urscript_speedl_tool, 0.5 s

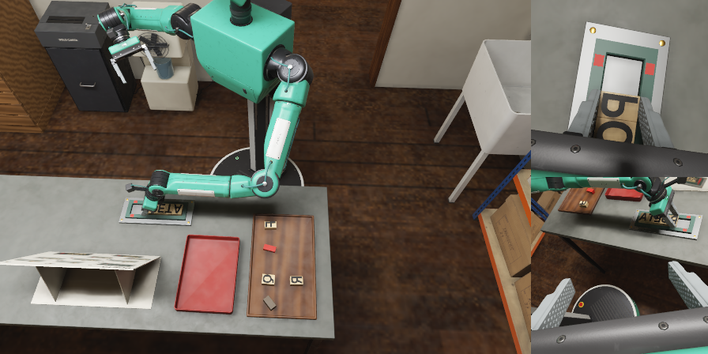R -465 1019 1148, 43 65 -63, -88 15 -44, 110. L -465 1369 778, -47 88 3, 5 0 100, 44. Base. Camera 1405, 0 83 56, 100 0 0

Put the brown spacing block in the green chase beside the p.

speedl(in_tool([0.000, 0.000, 0.000, 0.00, 0.00, 0.00]), a=5) # right
rq_move(0) # right
speedl(in_tool([0.010, -0.001, -0.020, 0.00, 0.00, 0.00]), a=5) # left
rq_move(112) # left
set_base([0.000, 0.000, 0.000])
